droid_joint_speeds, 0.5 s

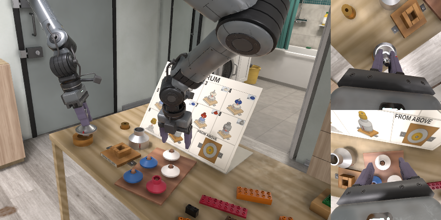R joints 55 38 -102 93 -35 -36 -73, 443 -148 86, 31 12 -94, 37 -93 0, 70. L joints 62 43 -126 114 -20 -41 -91, 286 144 94, 21 -22 -95, -73 -68 0, 20. Torso joints 607. Base. Camera -156 -654 537, 67 63 -40, 70 -71 6

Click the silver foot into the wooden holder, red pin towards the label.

[0.00, 0.00, 0.00, 0.01, -0.01, 0.00, 0.00, 0.26, 0.14, -0.43, 0.10, -0.21, -0.35, 0.30, -0.18, 0.92, -0.002, 0.000, 0.000, 0.000]
